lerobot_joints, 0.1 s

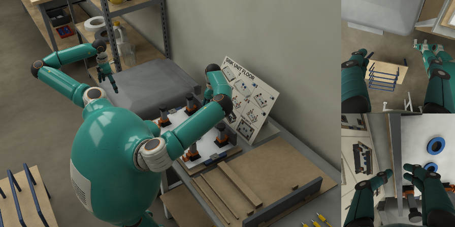R joints 109 31 -87 68 -73 84 68, 532 -12 984, -4 2 -100, -98 18 4, 23, tips 0 -20 145, 12 19 147, -12 19 147. L joints 101 135 -79 131 -66 93 -71, 221 454 1075, 0 0 -100, 0 -100 0, 126, tips 0 75 145, 12 -74 147, -12 -74 147. Torso joints 472. Base. Camera -443 -1043 2158, 44 63 -64, 77 -63 -9
{"right_j1.pos": 109.1, "right_j2.pos": 31.2, "right_j3.pos": -87.4, "right_j4.pos": 67.6, "right_j5.pos": -72.6, "right_j6.pos": 83.7, "right_j7.pos": 67.6, "right_grip.pos": 18, "right_thumb_x.pos": 0.0, "right_thumb_y.pos": -20.4, "right_thumb_z.pos": 144.9, "right_index_x.pos": 11.5, "right_index_y.pos": 19.3, "right_index_z.pos": 146.7, "right_middle_x.pos": -11.5, "right_middle_y.pos": 19.3, "right_middle_z.pos": 146.7, "left_j1.pos": 101.0, "left_j2.pos": 134.8, "left_j3.pos": -78.9, "left_j4.pos": 131.5, "left_j5.pos": -66.3, "left_j6.pos": 93.4, "left_j7.pos": -70.7, "left_grip.pos": 100, "left_thumb_x.pos": 0.0, "left_thumb_y.pos": 75.1, "left_thumb_z.pos": 145.5, "left_index_x.pos": 11.5, "left_index_y.pos": -74.1, "left_index_z.pos": 146.5, "left_middle_x.pos": -11.5, "left_middle_y.pos": -74.1, "left_middle_z.pos": 146.5, "t1.pos": 472.1, "forward.pos": 0.0, "left.pos": 0.0, "turn_left.pos": 0.0}

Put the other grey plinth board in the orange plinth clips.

{"right_j1.pos": 111.5, "right_j2.pos": 33.6, "right_j3.pos": -86.1, "right_j4.pos": 68.9, "right_j5.pos": -71.0, "right_j6.pos": 86.6, "right_j7.pos": 66.5, "right_grip.pos": 18, "right_thumb_x.pos": 0.0, "right_thumb_y.pos": -20.5, "right_thumb_z.pos": 144.9, "right_index_x.pos": 11.5, "right_index_y.pos": 19.0, "right_index_z.pos": 146.7, "right_middle_x.pos": -11.5, "right_middle_y.pos": 19.0, "right_middle_z.pos": 146.7, "left_j1.pos": 101.0, "left_j2.pos": 134.8, "left_j3.pos": -78.9, "left_j4.pos": 131.6, "left_j5.pos": -66.3, "left_j6.pos": 93.4, "left_j7.pos": -70.6, "left_grip.pos": 100, "left_thumb_x.pos": 0.0, "left_thumb_y.pos": 75.1, "left_thumb_z.pos": 145.4, "left_index_x.pos": 11.5, "left_index_y.pos": -74.1, "left_index_z.pos": 146.5, "left_middle_x.pos": -11.5, "left_middle_y.pos": -74.1, "left_middle_z.pos": 146.5, "t1.pos": 472.2, "forward.pos": 0.1, "left.pos": 0.1, "turn_left.pos": 0.0}
